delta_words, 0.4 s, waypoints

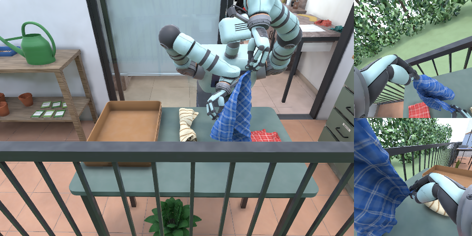R 147 504 683, 16 66 -74, -96 -8 -28, 0, tips 12 46 99, 19 43 104, 3 43 103. L 209 280 631, -29 95 -10, -32 0 95, 0, tips 11 -47 99, 17 -35 101, 3 -44 104. Base. Camera 1468, -1 59 81, 100 2 0

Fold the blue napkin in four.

R left 27 up 32 away 1 tipaway 5 ccw 11 tipleft 5t505516489i497483491m501494497 L right 17 up 10 away 8 ccw 1 tipright 1t506485490i499508494m501508495 B500500500
